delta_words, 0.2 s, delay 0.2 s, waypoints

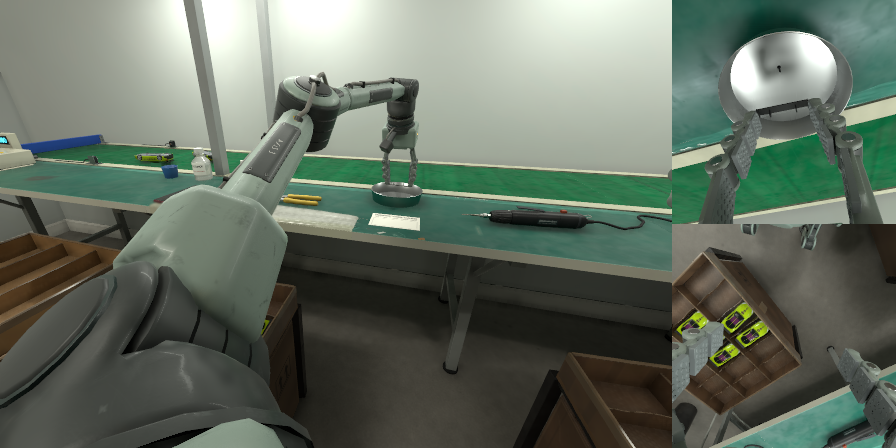R 324 87 166, 0 100 0, -49 0 87, 116. L 182 223 787, 13 94 32, -93 0 38, 54. Camera 1038, 0 42 91, 100 0 0

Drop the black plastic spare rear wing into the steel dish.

R right 0 L left 3 down 3 away 3 tipaway 1 close 9
